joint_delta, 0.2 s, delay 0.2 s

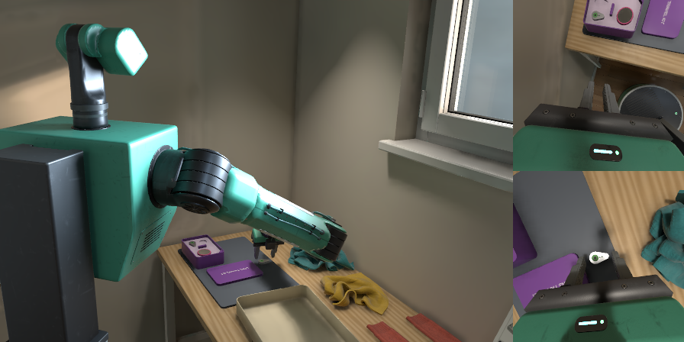R joints 50 37 -67 80 -124 57 9, 694 -214 45, 34 22 -92, 52 -85 -1, 51. L joints 34 41 -53 132 -146 96 23, 476 157 187, 41 -8 -91, -63 -74 -22, 18. Torso joints 734. Base. Camera -774 -633 812, 92 28 -28, 30 -95 2

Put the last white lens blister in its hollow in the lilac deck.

R494485495475488483495500 B500500500
